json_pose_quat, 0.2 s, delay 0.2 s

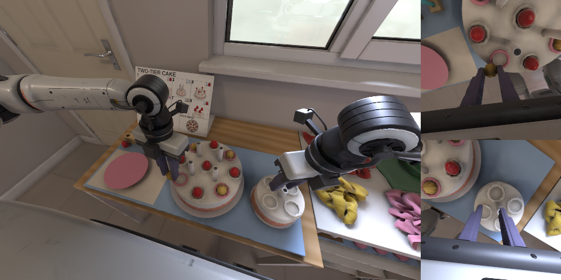R 359 -130 174, 13 7 -99, 38 -92 -1, 36. L 320 197 155, -9 2 -100, -16 -99 -1, 28. Base. Camera 146 20 554, 64 17 -75, 26 -97 0
{"right": {"position": [0.359, -0.130, 0.174], "rotation": [0.020, -0.979, -0.193, -0.069], "gripper": 0.036}, "left": {"position": [0.320, 0.197, 0.155], "rotation": [0.008, -0.996, 0.079, 0.048], "gripper": 0.028}, "base": [0.000, 0.000, 0.000]}

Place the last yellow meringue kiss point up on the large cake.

{"right": {"position": [0.364, -0.157, 0.157], "rotation": [0.014, -0.981, -0.183, -0.067]}, "left": {"position": [0.328, 0.173, 0.147], "rotation": [0.005, -0.995, 0.092, 0.046], "gripper": 0.024}}
